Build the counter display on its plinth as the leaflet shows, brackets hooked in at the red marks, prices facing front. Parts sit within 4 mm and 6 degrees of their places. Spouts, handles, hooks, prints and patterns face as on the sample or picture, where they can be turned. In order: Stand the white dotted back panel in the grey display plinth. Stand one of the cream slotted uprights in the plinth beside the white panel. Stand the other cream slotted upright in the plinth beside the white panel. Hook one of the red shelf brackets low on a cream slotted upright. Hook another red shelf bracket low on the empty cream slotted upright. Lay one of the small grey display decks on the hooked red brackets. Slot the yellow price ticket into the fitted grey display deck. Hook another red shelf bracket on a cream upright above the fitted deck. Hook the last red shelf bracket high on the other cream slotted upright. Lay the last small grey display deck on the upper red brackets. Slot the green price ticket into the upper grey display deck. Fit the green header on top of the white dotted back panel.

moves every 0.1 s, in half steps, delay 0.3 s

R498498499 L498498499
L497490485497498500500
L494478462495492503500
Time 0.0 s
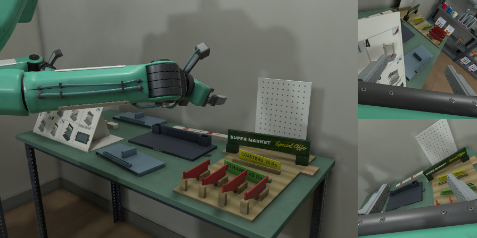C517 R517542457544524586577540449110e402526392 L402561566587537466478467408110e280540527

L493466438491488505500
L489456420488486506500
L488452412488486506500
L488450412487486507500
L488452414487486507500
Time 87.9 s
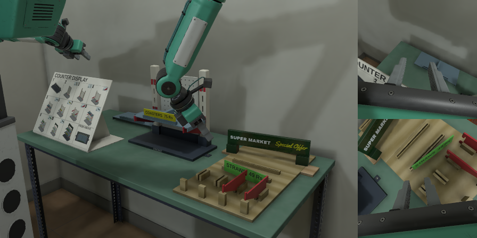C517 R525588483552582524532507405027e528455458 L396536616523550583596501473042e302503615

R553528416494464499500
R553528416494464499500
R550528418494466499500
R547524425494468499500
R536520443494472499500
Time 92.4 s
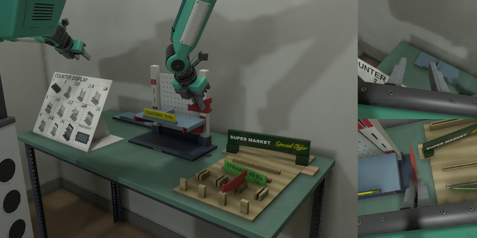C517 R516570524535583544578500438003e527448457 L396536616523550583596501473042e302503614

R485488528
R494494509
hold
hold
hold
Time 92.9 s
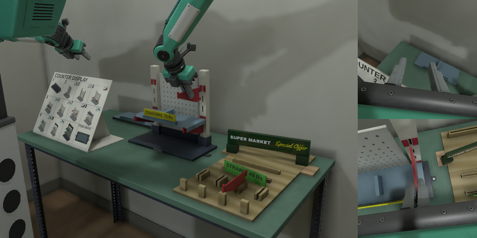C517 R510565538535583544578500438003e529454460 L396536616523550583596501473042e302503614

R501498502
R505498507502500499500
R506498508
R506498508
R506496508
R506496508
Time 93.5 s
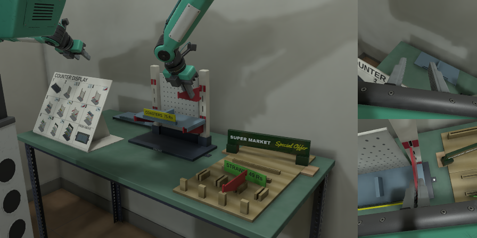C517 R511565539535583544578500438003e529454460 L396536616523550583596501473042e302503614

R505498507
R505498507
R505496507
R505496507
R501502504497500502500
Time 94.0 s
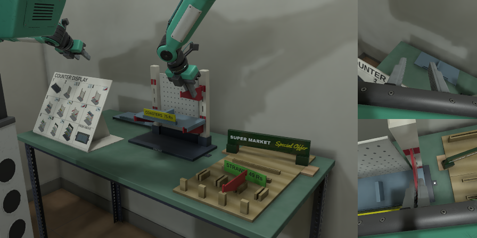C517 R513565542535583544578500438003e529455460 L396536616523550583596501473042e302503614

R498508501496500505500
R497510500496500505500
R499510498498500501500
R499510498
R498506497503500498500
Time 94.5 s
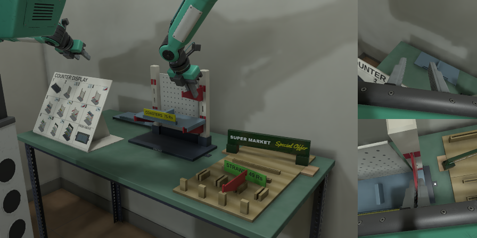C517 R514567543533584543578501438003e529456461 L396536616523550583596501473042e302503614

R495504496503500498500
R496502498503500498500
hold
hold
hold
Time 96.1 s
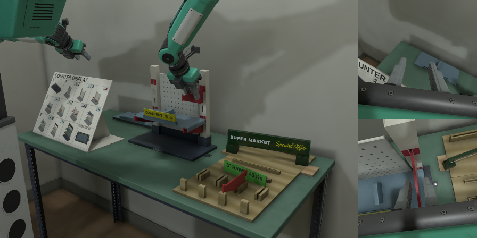C517 R513565542534583545578501438022e528452459 L396536616523550583596501473042e302503614

R520516393498500501504
R527538396
R527550400
R528554404
R528556404
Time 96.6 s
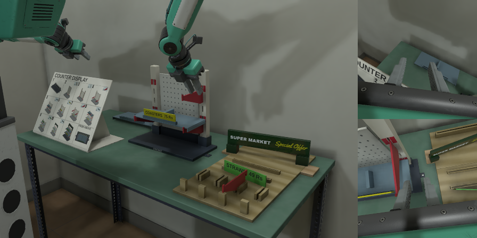C517 R517562516534583544578501438026e523436451 L395536616523550583596501473042e302503615

R528558404
R528560407
R529560409498500501500
R529558409
R530558408
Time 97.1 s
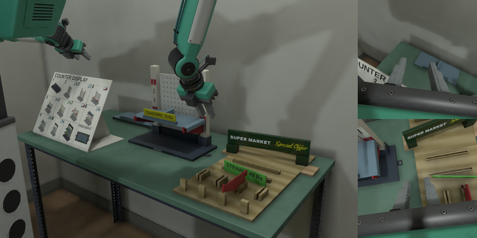C517 R524576494534583544578501438026e524441451 L396536616523550583596501473042e302503615

R530558408499500498500
R530556408
R528552414
R522544431
R515534448
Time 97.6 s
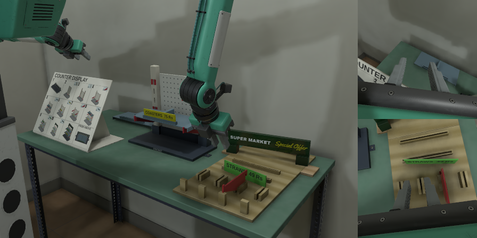C517 R532592470534583544579501438026e528456457 L396536616523550583596501473042e302503615

R508518470
hold
hold
hold
hold
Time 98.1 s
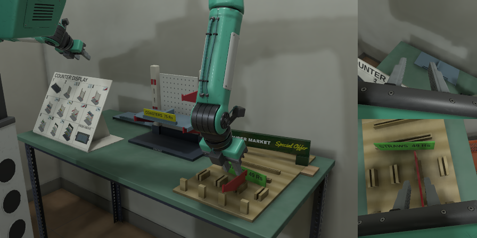C517 R537601457534583544579501438026e529466460 L396536616523550583596501473042e302503615

R505526507498500501500
R509552513
R509560516498500501500e496552512
R508546511
R504524502
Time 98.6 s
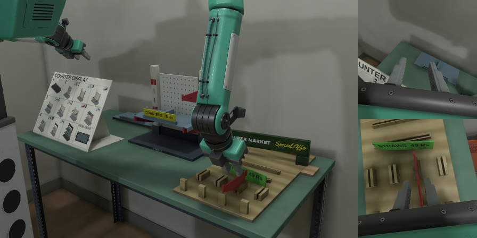C517 R538604458534584543578500438026e529471462 L395536616523550583596501473042e302503615

R498508501
hold
R497498500500500500474
hold
hold
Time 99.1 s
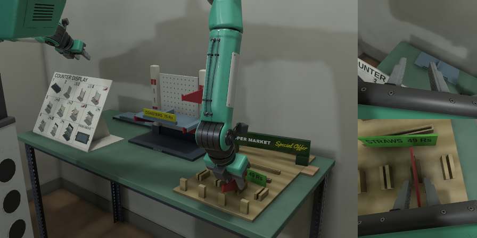C517 R539613460533584543578500438026e528477463 L396536616523550583596501473042e302503615

hold
R497492500
R493470507
R484446519
R458438544
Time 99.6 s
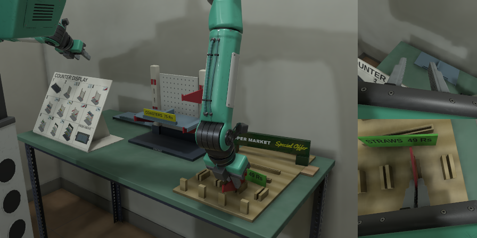C517 R539613460533584542578500438003e528477463 L396536616523550583596501473042e302503615

R431442573
R425442575
R423442571
R420444564
R419444562502500499500
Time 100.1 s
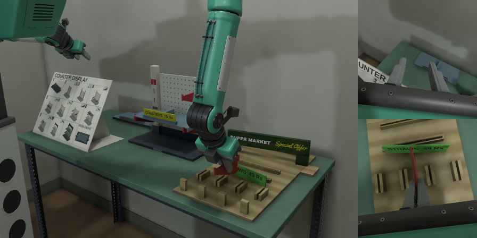C517 R530600470534584542578500438003e529461459 L395536616523550583596501473042e302503614

R417444563
R417444563
R421448568
R423452571
R426458579
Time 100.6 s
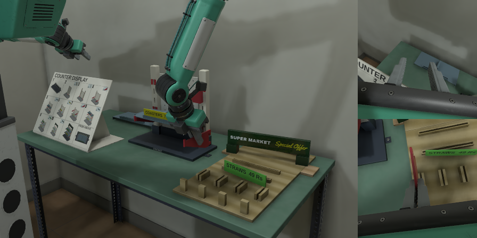C517 R510586487534584542578500438003e528454457 L396536616523550583596501473042e302503615

R429462584502500499500
R434468590
R439472594
R441476597
R444478601
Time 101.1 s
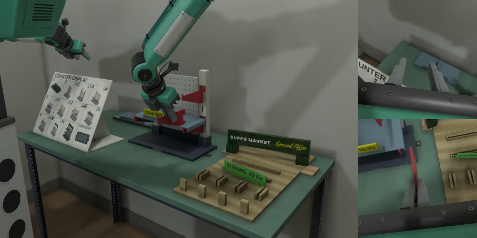C517 R491575507534584542578500438003e529460460 L396536616523550583596501473042e302503615

R447480601e502580562
R450482603502500499500e501578578
R452484605
R453486604
R454486605502500499500
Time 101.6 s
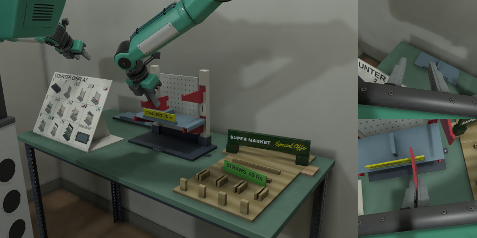C517 R477569533534584542578500438003e530479474 L396536616523550583596501473042e302503615

R457488606
R459490605
R463492600
R471492584
R479494564
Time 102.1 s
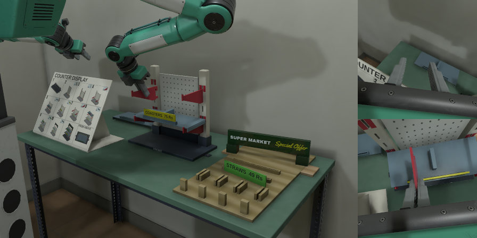C517 R466566561535583543578499438003e525497497 L396536616523550583596501473042e302503614

R489496532
hold
hold
hold
hold
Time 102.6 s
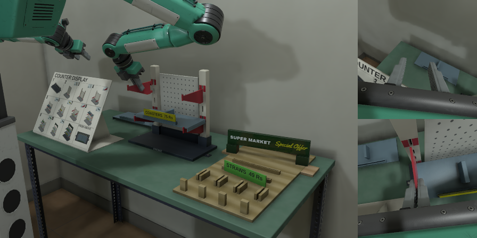C517 R461565578535583543578499438003e521502509 L396536616523550583596501473042e302503614

R497498500
R500498500
R502496503502500499500
R506494505504498499500
R507494507
R507496507
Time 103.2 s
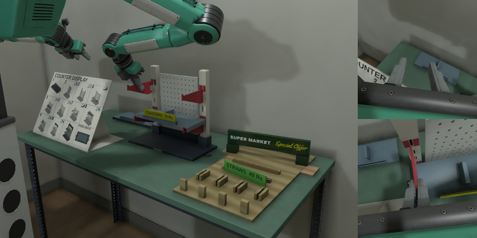C517 R461566578535583543578499438003e521502509 L396536616523550583596501473042e302503614

R506498508
R506498508
R504498509
R503498508
R503498508500500500500
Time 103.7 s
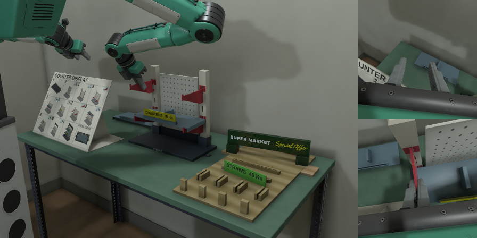C517 R463565580534582545579501439003e522500508 L396536616523550583596501473042e302503614

R502502503497500502500
R497506500493500505500
R496510498
R497510500
R499510498
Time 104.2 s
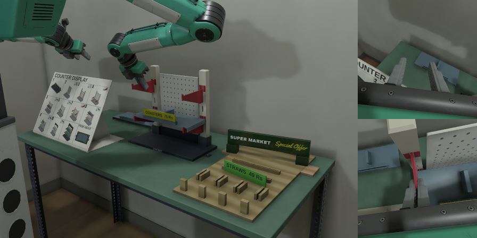C517 R465566582534584543579500438003e522500508 L396536616523550583596501473042e302503614

R498506497503500498500
R498504497505500497500
R496502498
hold
hold
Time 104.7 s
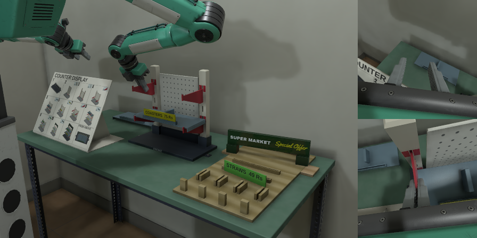C517 R464568582535583544579500438003e522501508 L395536616523550583596501473042e302503614

hold
R498500497
R497500495498500501519
hold
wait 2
R498494497
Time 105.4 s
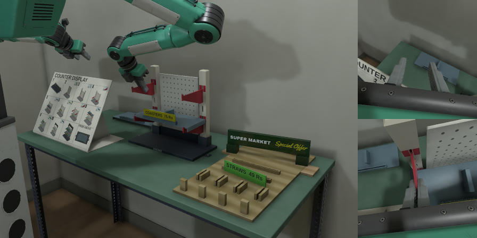C517 R464568582535582545578500438014e522501508 L396536616523550583596501473042e302503614

R493470493
R488446494e506480513
R481436521
R475444554
R465478579
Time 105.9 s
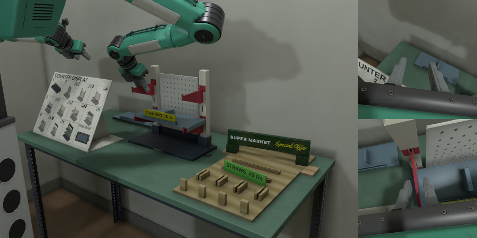C517 R464564581535583544579500438022e522499509 L396536616523550583596501473042e302503615

R462512588498500501513
R459538588
R461548584
R463556580
R466558580
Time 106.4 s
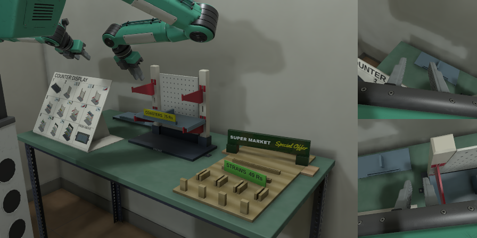C517 R456559597534583544579500438035e515503526 L396536616523550583596501473042e302503615

R469560581500498500500
R470560582
R474560582
R480560583501500502500
R486564581
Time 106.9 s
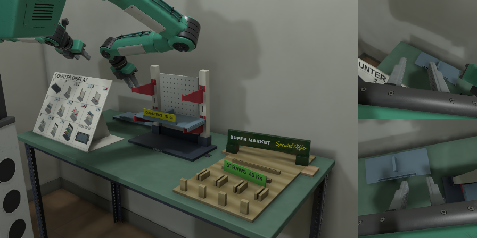C517 R447576621534584543579500438035e500512541 L395536616523550583596501473042e302503614

R491568577
R498574567
R505574555
R509566537
R511552522
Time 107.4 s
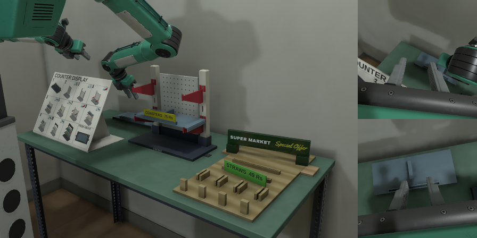C517 R443591640534584543579500438035e484517552 L395536616523550583596501473042e302503614

R507530507
hold
hold
hold
hold
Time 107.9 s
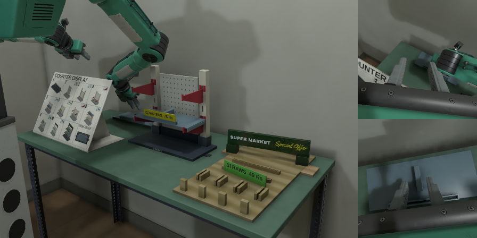C517 R445604648533584543579500438035e477521554 L395536616523550583596501473042e302503614

hold
hold
R500498497
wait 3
R506524505495500503500
R511550512492500506500
R512556514492500506500
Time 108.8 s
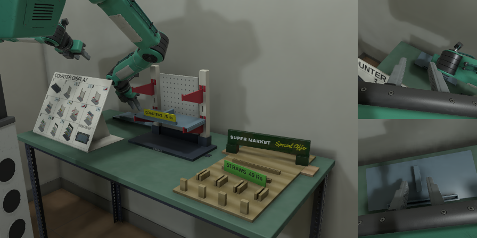C517 R445604648533584543579501438035e477521554 L395536616523550583596501473042e302503614

R508544511493500505500
R505524504495500503500
hold
hold
R500498497500500500465
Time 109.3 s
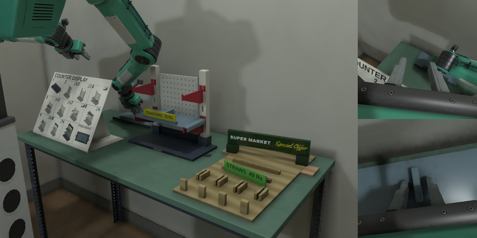C517 R447616651530588538579500438035e469523557 L395536616523550583596501473042e302503614

hold
R499498498
hold
R499492498
R499466498
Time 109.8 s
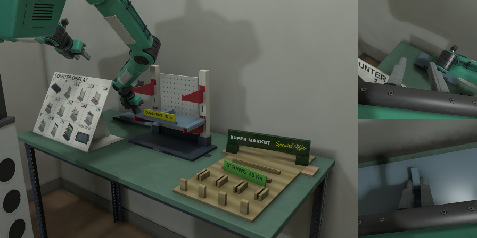C517 R447616651529588537579500438011e469523557 L395536616523550583596501473042e302503614

R500436500
R504408502e546464507
R505392504e547456508
R507386507502502499500e543454509
R506386508
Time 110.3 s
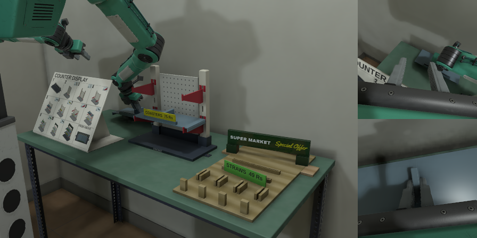C517 R447605651530588538579500438011e476519557 L395536616523550583596501473042e302503614

R505386507
R503384505500502497500
R498386497
R493386490500502497500
R488388479
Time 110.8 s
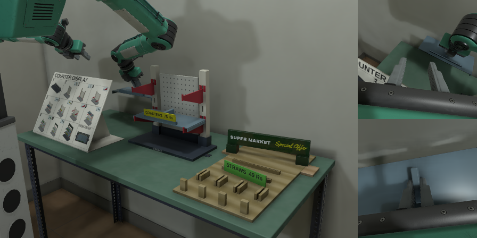C517 R449576653531587538578500438011e487507558 L395536616523550583596501473042e302503614

R484392467499502498500
R480400451
R478408437500502500500
R476420424
R479430415
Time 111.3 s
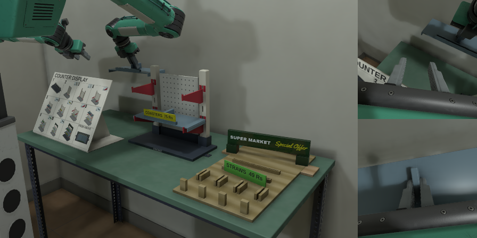C517 R446548647533587538577498437011e494498559 L395536616523550583596501473042e302503614

R484446404
R491458396
R499470391
R507482388500500500500
R517494388
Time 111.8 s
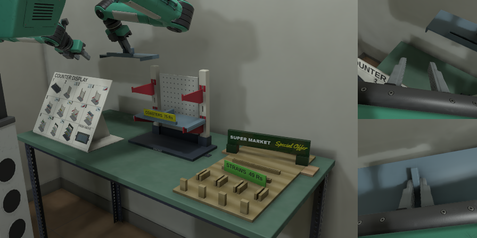C517 R442532625533587538577499436011e502494553 L395536616523550583596501473042e302503614

R527504388498498501500
R537514393
R545520397
R552528404501500502500
R559532410
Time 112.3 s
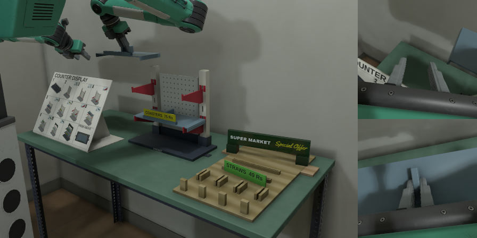C517 R448530597532587539578499437011e514494536 L395536616523550583596501473042e302503614

R565536415500498500500
R570538422
R574542428
R577544436502500499500
R577544443
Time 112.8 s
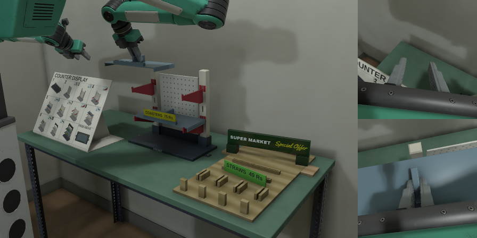C517 R464539574531587539579500438011e527489505 L396536616523550583596501473042e302503614

R576542451500500497500
R563536465
R549528480
R528514490
hold
